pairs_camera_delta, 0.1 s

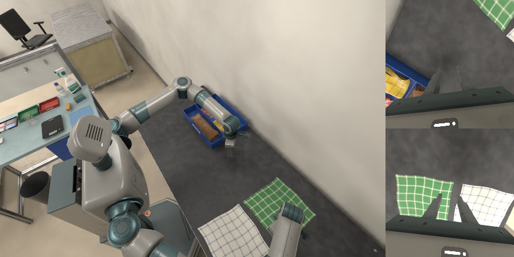R 388 468 902, 15 63 77, -86 47 -22, 49. L 227 138 1186, 14 62 77, -24 78 -58, 45. Base. Camera 1150, -13 -63 -77

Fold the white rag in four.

R: position x=-26 y=+17 z=-6 rotation rx=+0.1 ry=-0.3 rz=+0.9 | L: position x=-14 y=+50 z=-34 rotation rx=+0.7 ry=+5.6 rz=+7.3 grip=+2 | base forward=+0 left=+0 turn_left=+0.0
